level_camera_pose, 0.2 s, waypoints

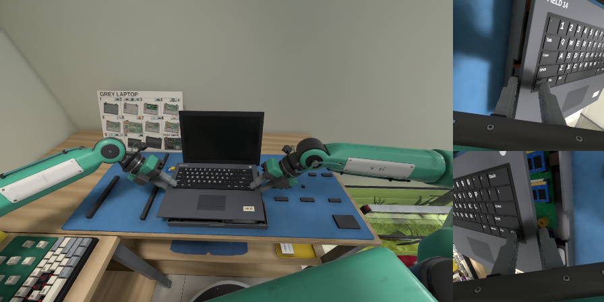R 109 449 315, -60 80 3, 80 60 -3, 29. L -203 449 325, 61 79 -1, 79 -61 -2, 29. Base. Camera 1334, 0 66 75, 100 0 0
R527612329440580503580560497029 L449612331561579499579439498029 B500500500

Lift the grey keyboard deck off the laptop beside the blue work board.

R516612329439579503579561498028 L439612331562579500579438498028
